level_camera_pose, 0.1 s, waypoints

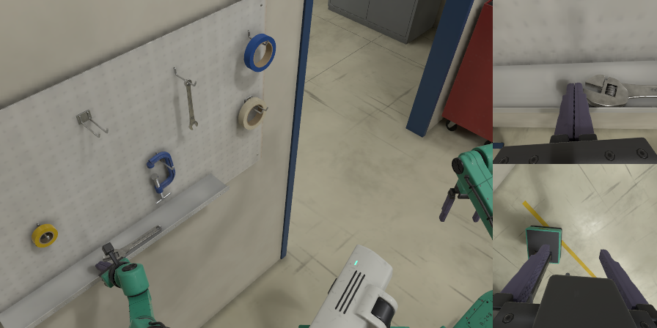R 587 1042 815, 0 100 0, 100 0 -2, 80. L -428 1215 768, -61 58 54, 66 0 75, 0. Camera 2291, 0 71 70, 100 0 0
R647761454500600500600500498080 L393804442439558554566500575000

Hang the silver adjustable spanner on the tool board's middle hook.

L404804452441559556569500573005
